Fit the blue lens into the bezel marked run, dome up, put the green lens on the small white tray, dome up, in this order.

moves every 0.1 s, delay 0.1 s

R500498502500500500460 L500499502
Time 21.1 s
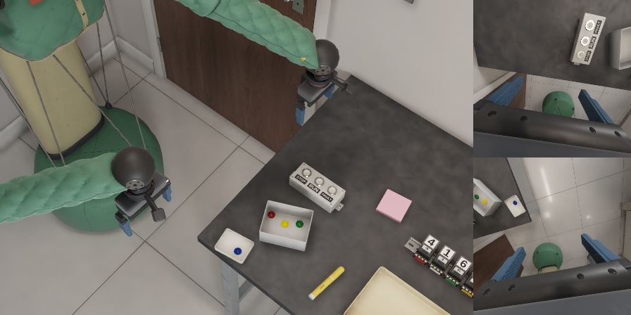C558 R441836418500600500431500428110e317808412 L545865512500600500431500428110e444732521

R503501502499502500460 L501498504
R507507503499505500460 L503496507
R515516505498509500460 L505495510
R523524507497514499460 L506495511
R528529509496517499470 L506494511
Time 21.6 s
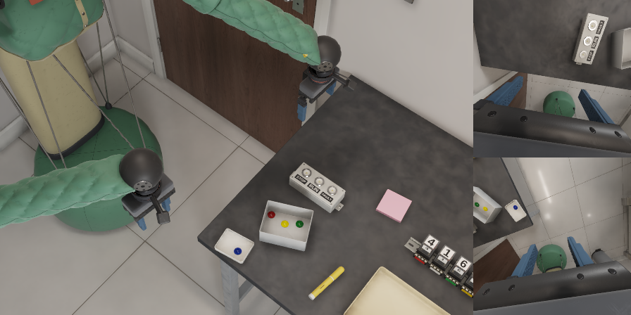C558 R445841419500600498424499435050e320810413 L546864515500600500431500428110e445731522

R528531508496518499500 L505494511
R529531508496518499500 L505494511
R528530508495518499500 L505495511
R527530509495518499500 L505494511
R528531509496518499500 L504494511
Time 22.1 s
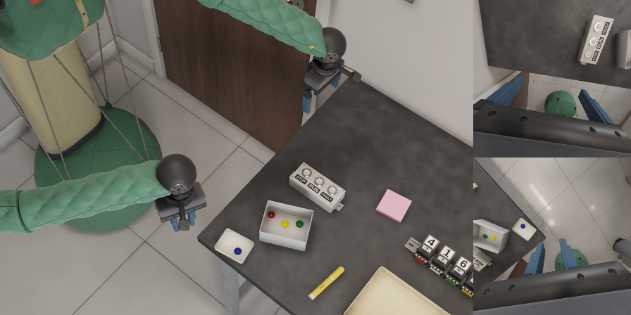C558 R461859422499600491407496464030e335817416 L550861520500600500431500428110e447730524

R529532509496518499500 L505494511e512504504
R528530508495518499500 L505495511
R528531508495518498500 L505494511
R527531508496517498500 L505495511
R527533508496518499500 L505494511
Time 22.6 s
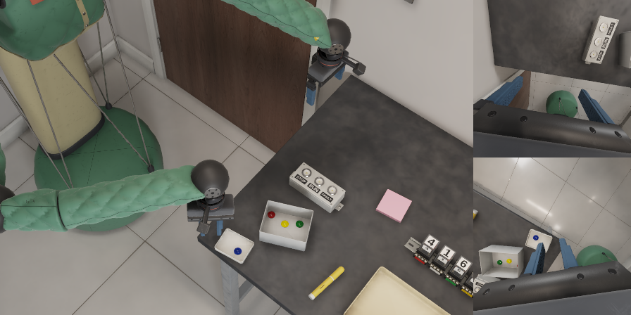C558 R476877425496599484400496497030e351826421 L553859525500600500431500428110e450727526

R527535508496518499500 L505494511
R524535507495518499500 L505495510
R519536506495518499500 L505495511
R512534505496517499500e524522521 L505494511
R507531503496516499500e520522520 L505494511
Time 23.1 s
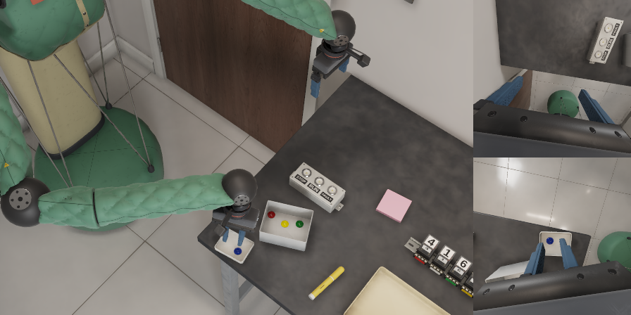C558 R489896427490597479405497531030e366835430 L556857530500600500431500428110e452726528

R503523502497513499500 L505494511
R500515502498508499500 L505494511
R500507501498504499500 L504496508
R500501501
hold
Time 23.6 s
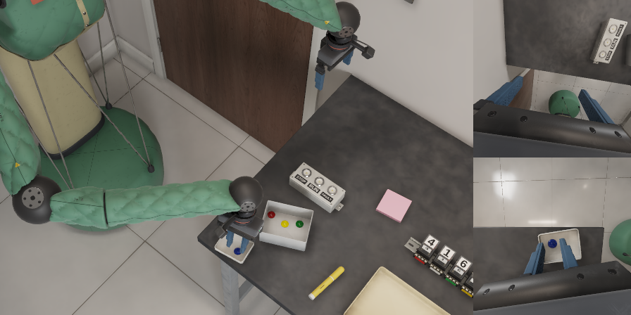C558 R490906428488596477412500547030e370841435 L559855534500600500431500428110e454725530

L499498501
hold
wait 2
R499497502 L499498502
L499497502
hold
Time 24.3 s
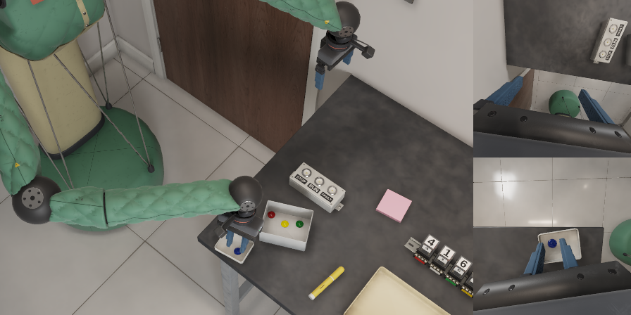C558 R490906428488597477411500546030e370841435 L558855534500600500431500428110e454724530

hold
hold
R500501500
R501505500501500500500
R501506500
R500506501
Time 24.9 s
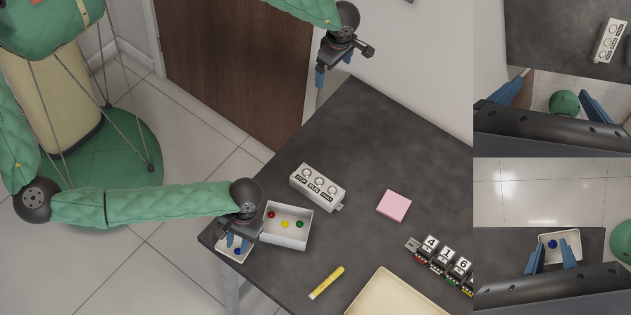C558 R491908427488597478411500547030e370842435 L558854534500600500431500428110e454724530

R499508501
R499510501
R499509501
R500507501
R500504501
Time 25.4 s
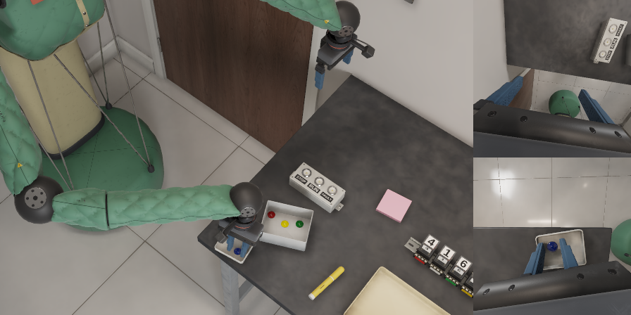C558 R490913427488597478411500546030e371844436 L558854534500600500431500428110e454724530

R500502501
R499500501
hold
hold
R499499501
R499498501500500500488
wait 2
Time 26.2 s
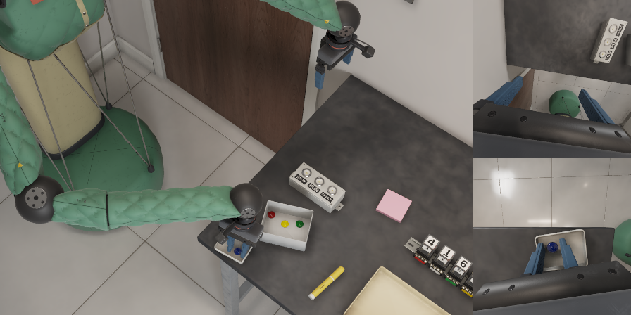C558 R491914428488597478411500546030e371844437 L558854534500600500431500428110e454724530

hold
hold
hold
R500490501
R500480501
R500466501
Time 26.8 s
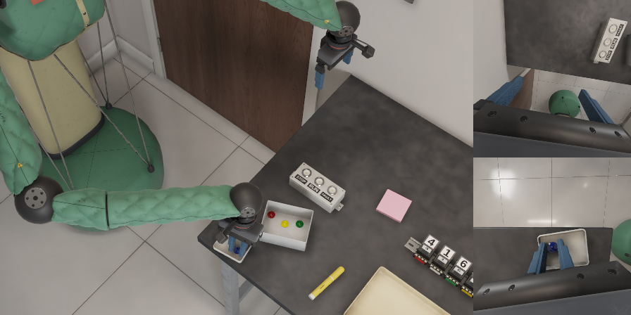C558 R491912427488597478411500546021e371844436 L558854534500600500431500428110e454724530

R501457503
R511458512
R522466521e531491514
R532482531e541497524
R537493534e545499530 L501500502
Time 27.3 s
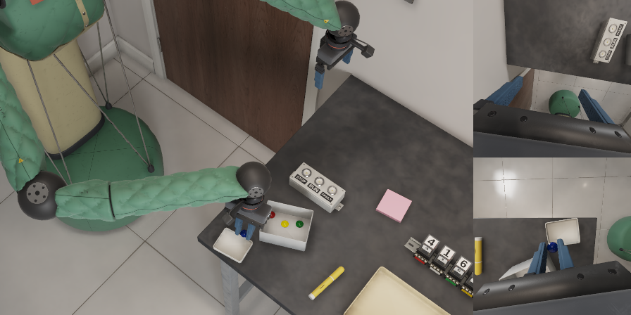C558 R497893433488597478411500546021e375836435 L558854534500600500431500428110e454724530

R540498537e548499535
R539498537e547498537
R538498537e546497539 L498498501
R538498536e546496542
R538498536e546495545
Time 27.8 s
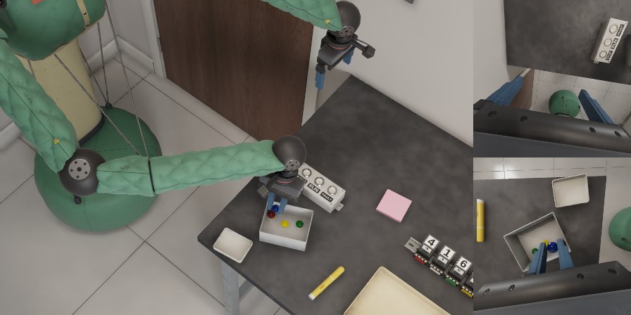C558 R519893451487597478412499547021e397835450 L559855534500600500431500428110e454724530

R539498536
R539498536
R538498536
R534498533
R529499529
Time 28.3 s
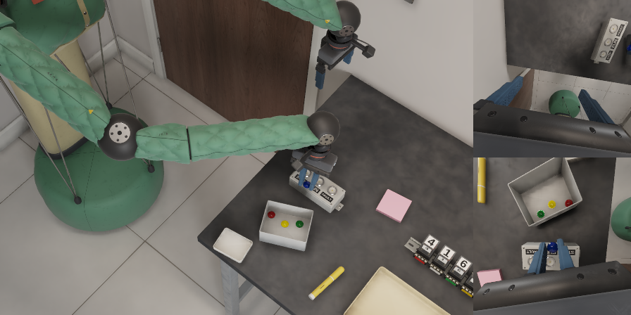C558 R541893470487597478412499547021e419830472 L559855534500600500431500428110e454724530

R518503519
R508505510
R501503503
R499500501
hold
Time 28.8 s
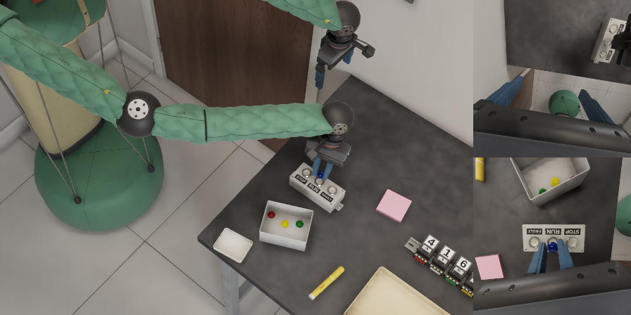C558 R549895477488597478411500546021e429827486 L559855534500600500431500428110e454724530

hold
hold
hold
hold
R497497500
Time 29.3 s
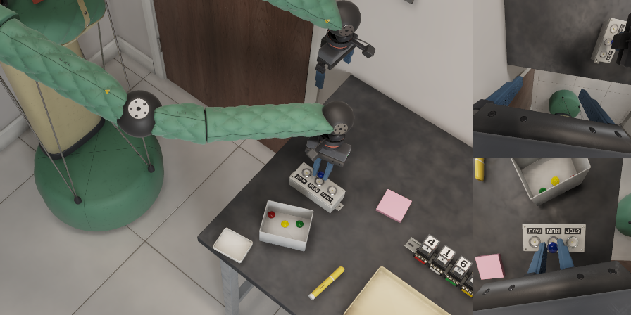C558 R550895477488597478411500546021e429827487 L559855535500600500431500428110e454724530

L498498499
R498498500
R498501500
R497505500
R497510500
